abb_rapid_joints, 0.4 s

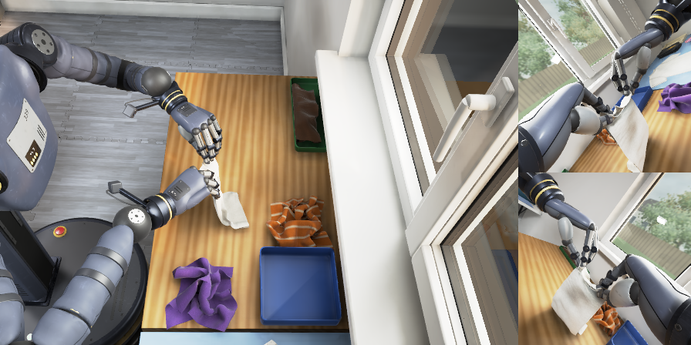R joints 89 58 -99 130 14 -26 75, 502 -53 949, 41 45 -80, 56 57 61, 0, tips 14 40 125, 22 50 126, 9 54 127, -12 47 122, -28 49 109. L joints 32 34 -32 130 41 -54 16, 500 34 949, 42 -44 -79, -57 56 -61, 0, tips 16 -43 124, 22 -53 127, 9 -52 127, -12 -47 122, -27 -49 109. Torso joints 591. Base. Camera 577 -668 1846, 4 59 -80, 100 0 5
T_ROB_R: MoveAbsJ [88.6,58.2,-99.2,129.5,13.6,-26.0,75.3], vmax, fine, tool0;
T_ROB_R: g_MoveTo 0.0;
T_ROB_R: Set_thumb [14.1,40.3,124.9];
T_ROB_R: Set_index [21.8,50.4,125.7];
T_ROB_R: Set_middle [9.5,54.4,127.1];
T_ROB_R: Set_ring [-12.3,47.3,122.1];
T_ROB_R: Set_little [-27.8,49.1,109.3];
T_ROB_L: MoveAbsJ [31.7,34.2,-31.9,130.1,40.9,-54.5,15.9], vmax, fine, tool0;
T_ROB_L: g_MoveTo 0.0;
T_ROB_L: Set_thumb [16.2,-42.8,123.9];
T_ROB_L: Set_index [22.4,-53.1,126.5];
T_ROB_L: Set_middle [8.5,-52.3,126.8];
T_ROB_L: Set_ring [-12.1,-47.2,121.6];
T_ROB_L: Set_little [-27.5,-48.9,109.1];
Set_torso [590.8];
Set_base [0.0,0.0,0.0];

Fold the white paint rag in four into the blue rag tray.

T_ROB_R: MoveAbsJ [109.4,54.8,-110.6,120.4,39.1,-19.0,64.5], vmax, fine, tool0;
T_ROB_R: Set_thumb [20.9,80.4,101.9];
T_ROB_R: Set_index [17.8,26.1,113.2];
T_ROB_R: Set_middle [5.3,39.0,119.0];
T_ROB_R: Set_ring [-12.3,47.6,121.6];
T_ROB_R: Set_little [-27.8,49.8,109.2];
T_ROB_L: MoveAbsJ [47.1,28.1,-33.7,120.1,46.6,-63.4,16.8], vmax, fine, tool0;
T_ROB_L: Set_thumb [20.1,-79.1,103.0];
T_ROB_L: Set_index [18.4,-28.6,114.9];
T_ROB_L: Set_middle [5.0,-38.5,119.3];
T_ROB_L: Set_ring [-12.0,-47.4,121.6];
T_ROB_L: Set_little [-27.5,-48.8,109.1];
